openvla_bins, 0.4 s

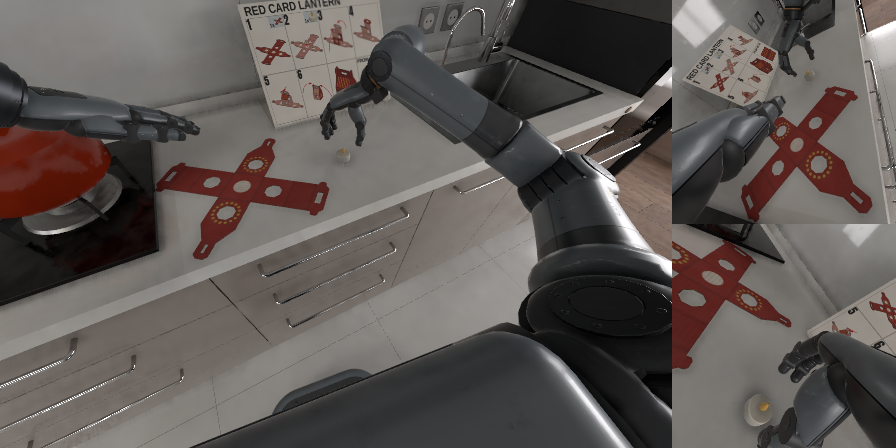R 19 -221 620, 0 60 80, -90 -35 27, 66, tips 17 6 123, 27 88 125, 6 88 125, -16 89 121. L -290 -79 372, 0 61 79, -48 70 -53, 28, tips 58 -103 74, 33 -143 96, 6 -153 101, -22 -144 97. Base. Camera 1293, 0 -61 -79

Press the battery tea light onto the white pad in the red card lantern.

128 132 133 128 128 128 161 128 132 128 128 125 128 128 125 128 128 125 128 128 128 128 128 128 128 75 128 128 128 128 128 128 128 128 128 128 128 128 128 128 128
